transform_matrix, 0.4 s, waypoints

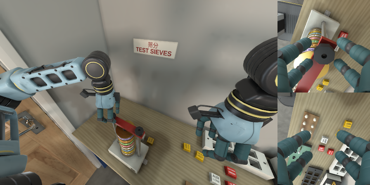R 302 -138 335, 0 0 -100, 99 11 0, 37, tips 19 -26 131, 19 26 131, -19 26 131, -19 -26 131. L 353 200 282, 0 1 -100, 99 17 0, 35, tips 20 26 131, 19 -25 131, -19 -25 131, -19 25 131. Base. Camera 137 22 601, 77 20 -61, 25 -97 0
right matrix: -0.112 0.994 -0.001 0.302 0.994 0.112 -0.005 -0.138 -0.005 -0.001 -1.000 0.335; gripper: 0.037; thumb: 0.019 -0.026 0.131; index: 0.019 0.026 0.131; middle: -0.019 0.026 0.131; ring: -0.019 -0.026 0.131
left matrix: -0.169 0.986 0.002 0.353 0.986 0.169 0.006 0.200 0.005 0.003 -1.000 0.282; gripper: 0.035; thumb: 0.020 0.026 0.131; index: 0.019 -0.025 0.131; middle: -0.019 -0.025 0.131; ring: -0.019 0.025 0.131
base: 0.000 0.000 0.000

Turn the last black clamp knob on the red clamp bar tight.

right matrix: -0.112 0.994 -0.001 0.302 0.994 0.112 0.004 -0.138 0.004 0.000 -1.000 0.335; thumb: 0.019 -0.027 0.132; index: 0.019 0.027 0.131; middle: -0.019 0.027 0.131; ring: -0.019 -0.027 0.131
left matrix: -0.168 0.986 0.001 0.354 0.986 0.168 0.006 0.199 0.005 0.002 -1.000 0.292; gripper: 0.037; thumb: 0.019 0.026 0.131; index: 0.019 -0.026 0.131; middle: -0.019 -0.026 0.131; ring: -0.019 0.026 0.131
